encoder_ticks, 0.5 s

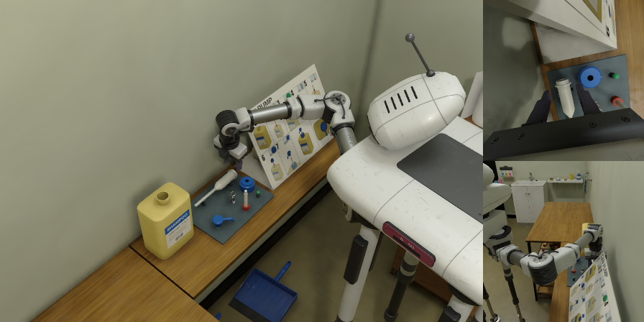R joints 38 103 -86 106 -86 96 -32, 724 102 98, 11 -16 -98, -98 -19 -8, 49. Torso joints 527. Base. Camera -325 920 1377, 56 -46 -69, -64 -77 -1
2476,3221,1065,3258,1072,3141,1684,49,527,0,0,2048

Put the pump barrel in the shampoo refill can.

2478,3202,1038,3257,1045,3119,1679,49,527,0,0,2048
